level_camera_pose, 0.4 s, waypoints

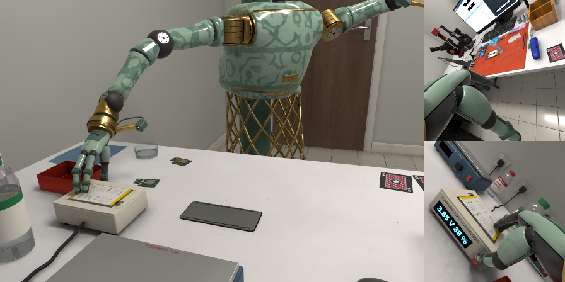R -258 304 623, -5 96 -29, -16 -29 -94, 59, tips 17 16 104, 18 86 105, 4 89 105. L 613 92 893, 0 100 0, -40 0 92, 81, tips 13 10 103, 18 -89 104, 3 -89 105. Camera 350, -2 33 94, 100 5 0
R435576406495596471484471406059t500500500i500500500m500500500 L653523473500600500460500592081t500500500i500500500m500500500

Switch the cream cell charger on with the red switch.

R436577405495596473484472405044t498503501i500499500m499489501
